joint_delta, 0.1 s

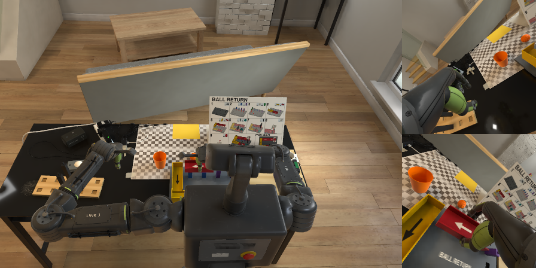R joints 73 8 -91 96 36 -88 90, 475 67 118, -1 0 -100, 100 0 -1, 46, tips 15 16 124, 24 77 125, 6 77 125, -10 43 56, -22 42 51. L joints 103 97 -102 121 72 -58 29, 403 423 226, 1 0 -100, -100 0 -1, 19, tips 15 -23 124, 15 -70 125, 7 -43 74, -10 -40 66, -22 -39 59. Torso joints 383. Base. Camera -424 151 1247, 70 -6 -71, -4 -100 5

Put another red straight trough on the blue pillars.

R500500498502495498503485t502532492i499484497m500484495r500500500l500500500 L500500500500500500499499t500500499i500500501m500500500r500500500l500500500 B500500500
